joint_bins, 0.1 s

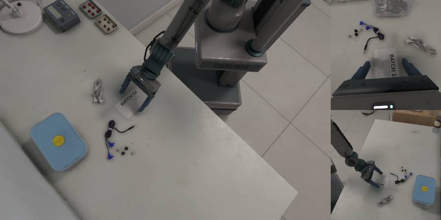R joints -60 32 -14 122 -20 -16 24, 442 420 28, 45 49 -75, 73 -68 0, 92. Torso joints 384. Camera 385 725 799, -9 -33 -94, -100 -1 9

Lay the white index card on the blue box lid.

128 130 128 128 129 126 128 214 128
